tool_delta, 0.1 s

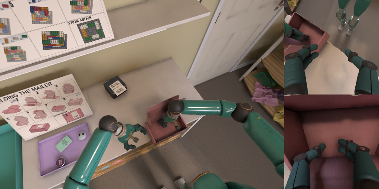R 156 871 289, 0 100 0, -91 0 -40, 32, tips 0 -25 146, 12 24 147, -12 24 147. L -29 746 159, 47 88 -5, -54 24 -81, 69, tips 0 44 146, 12 -43 147, -12 -43 147. Base. Camera 891, -1 87 49, 100 1 0

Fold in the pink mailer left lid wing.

R502498516500501500504t500498501i500502501m500501500 L501503498486486521501t500500500i500500500m500500500
